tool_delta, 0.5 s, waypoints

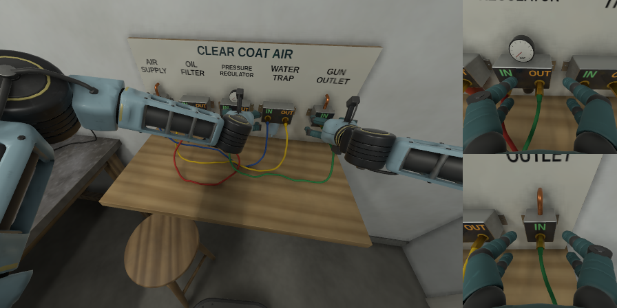R 299 315 444, 14 39 91, 99 0 -15, 68, tips 19 -42 131, 19 42 131, -19 51 128, -19 -53 128. L 34 316 490, 14 40 91, 99 0 -15, 68, tips 18 42 131, 19 -42 131, -19 -51 129, -19 52 129. Base. Head 4 45. Camera 460, 0 71 71, 100 0 0

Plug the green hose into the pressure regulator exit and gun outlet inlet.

R503501489500497500502t500500500i500501500m500492502r500509503 L503497487500498500502t500501500i500499500m500508502r500491502 B500500500
